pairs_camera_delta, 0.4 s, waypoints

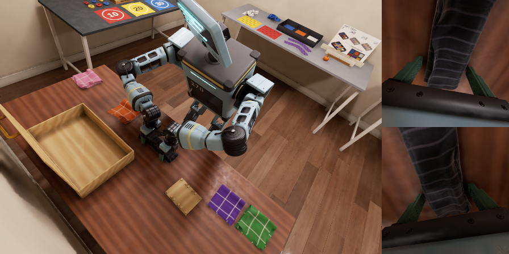R -236 59 1185, -19 61 77, -64 52 -57, 92. L -129 146 1142, -19 61 77, 63 -52 58, 92. Base. Camera 1005, 19 -62 -76

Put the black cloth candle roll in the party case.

R: position x=-2 y=+5 z=+6 | L: position x=-1 y=+5 z=+6
